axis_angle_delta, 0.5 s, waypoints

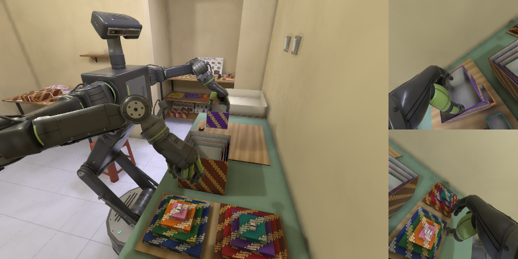R 454 -383 237, -1 0 -100, 100 0 -1, 38, tips 15 20 124, 24 74 126, 6 73 125, -10 40 66, -22 39 60. L 483 125 249, 0 0 -100, -100 -5 0, 48, tips 15 -3 125, 15 -90 126, 6 -44 74, -10 -40 66, -21 -38 55. Base. Camera 574 -729 581, -22 85 -47, 97 25 0

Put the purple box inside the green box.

right position: 0.0 0.0 0.0; gripper: 3.8; thumb: 0.0 0.0 0.0; index: 0.0 0.0 0.0; middle: 0.0 0.0 0.0; ring: 0.0 0.1 0.0; little: 0.1 0.0 0.0
left position: -0.9 -11.6 4.2; rotation: -0.49 0.30 -0.82 0.7; gripper: 6.3; thumb: 0.0 0.9 -0.2; index: -0.1 -1.0 -0.1; middle: 0.0 0.0 0.0; ring: 0.0 0.0 0.0; little: 0.0 0.0 0.0
base: 0.0 0.0 0.0
